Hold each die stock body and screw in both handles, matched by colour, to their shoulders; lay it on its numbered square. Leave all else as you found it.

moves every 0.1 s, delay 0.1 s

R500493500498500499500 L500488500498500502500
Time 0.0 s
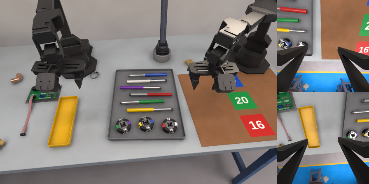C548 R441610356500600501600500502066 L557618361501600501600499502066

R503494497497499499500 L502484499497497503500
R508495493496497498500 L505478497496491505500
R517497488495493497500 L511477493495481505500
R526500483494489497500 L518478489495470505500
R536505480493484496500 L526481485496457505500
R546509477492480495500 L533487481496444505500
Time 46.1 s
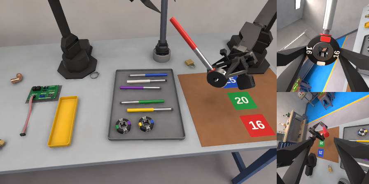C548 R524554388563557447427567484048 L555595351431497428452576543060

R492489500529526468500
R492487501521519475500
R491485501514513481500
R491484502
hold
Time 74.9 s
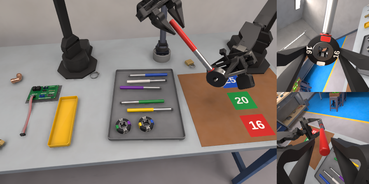C548 R532567377562560449429515431033 L555595352431497428452576543060

R494486501480483513500
hold
hold
hold
hold
R495485502498500497467
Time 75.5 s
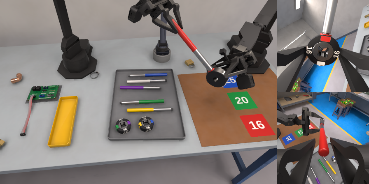C548 R532567377561560448445486418033 L555595352431497428452576543060

hold
hold
hold
hold
hold
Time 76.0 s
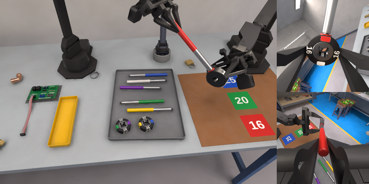C548 R532567377561560448445486418016 L555595352431497428452576543060

R496484502506507490500
R497483503520521477500
R498483503534533465500
R498482503542541458500
R498482502544543456500
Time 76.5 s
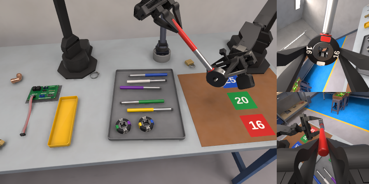C548 R532567378562560449427519434016 L555595352431497428452576543060

R497482501545544455500
R497481501545543455500
R496481500545543456500
R496482500545543456500
R495482499545543456500
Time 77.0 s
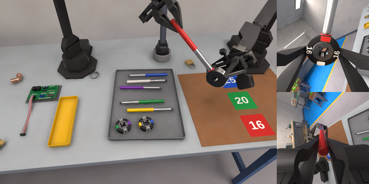C548 R533566378564558450440579516016 L555595352430497428452576544060

R495481499545543456500
R495482499545543456500
R494482498545543456500
R494482498544543456500
R493483498544543457500
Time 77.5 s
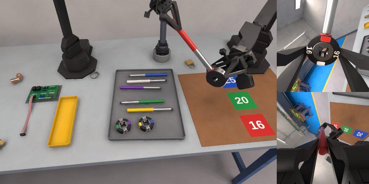C548 R533565377564557449515557581016 L555595352430497428452576543060

R492484498544543457500
R492485498544543458500
R492485498544544457500
R491485498544544457500
R491485498544544457500
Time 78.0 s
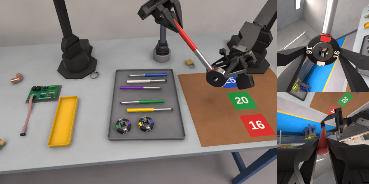C548 R533565377563557447574476563016 L555595352430497428452576543060

R491486498544543457500
R491486499545543457500
R491487500545544457500
R492487501546544457500
R492487501546544457500
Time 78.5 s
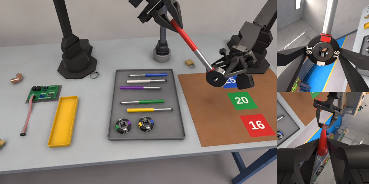C548 R532566377562558447557420480016 L555595352430497428451576544060

R493487502546544457500
R494487502546544456500
R495486502546544456500
R495486502538537463510
R495485502524524475504
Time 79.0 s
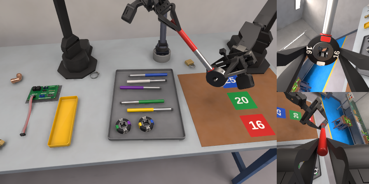C548 R532566377561559448481447417016 L555595352430497428452576543060

R495484501502504493508
R495483500480484512500
R495482499464469526525
R495482498456462533500
R496481499453460535500
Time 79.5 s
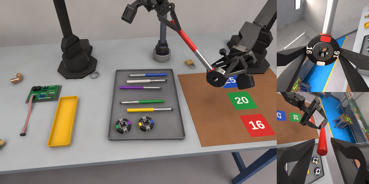C548 R532566377561559448492439421039 L555595352431497428452576543060

R496481499453459536500
R497481500453459536500
R497481501453459536500
R498481501453459535500
R498481502454459535500
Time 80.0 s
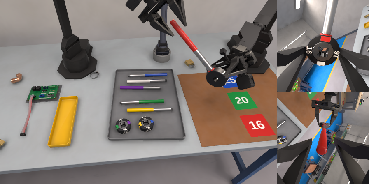C548 R532566376561558446562423487048 L555595352431497428452576543060

R498482502454459535485
R498483503454460535500
R498482503461466528500
R497483502475479517500
R496484503488490506500
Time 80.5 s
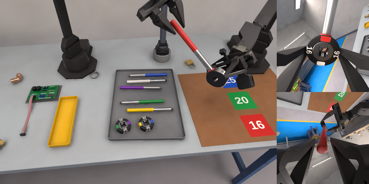C548 R533565376563556447575475561033 L555595352431497428452576543060

R496484502
hold
hold
hold
R496484502498500497467
hold
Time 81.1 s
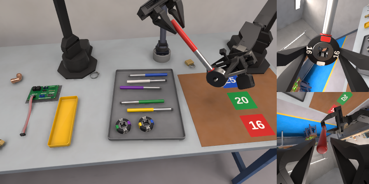C548 R533565376563556447572481566033 L555595352431497428452576543060

hold
hold
hold
hold
R495485501505507491500
R494485501519519479500
